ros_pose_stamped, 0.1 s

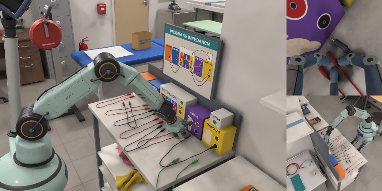R 667 -115 867, 56 7 -82, -82 -12 -57, 17, tips 0 -17 132, 14 8 132, -14 8 132. Camera -59 -963 1677, 44 77 -47, 87 -49 1
pose: {position: {x: 0.6665, y: -0.1151, z: 0.8672}, orientation: {x: -0.721, y: 0.626, z: -0.199, w: 0.221}}
gripper: {position: 0.0168}
thumb: {thumb_x: 0.0000, thumb_y: -0.0165, thumb_z: 0.1321}
index: {index_x: 0.0142, index_y: 0.0084, index_z: 0.1324}
middle: {middle_x: -0.0143, middle_y: 0.0077, middle_z: 0.1322}

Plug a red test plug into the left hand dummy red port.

pose: {position: {x: 0.6665, y: -0.1151, z: 0.8653}, orientation: {x: -0.721, y: 0.626, z: -0.199, w: 0.221}}
gripper: {position: 0.0173}
thumb: {thumb_x: 0.0000, thumb_y: -0.0166, thumb_z: 0.1322}
index: {index_x: 0.0143, index_y: 0.0087, index_z: 0.1324}
middle: {middle_x: -0.0145, middle_y: 0.0083, middle_z: 0.1325}
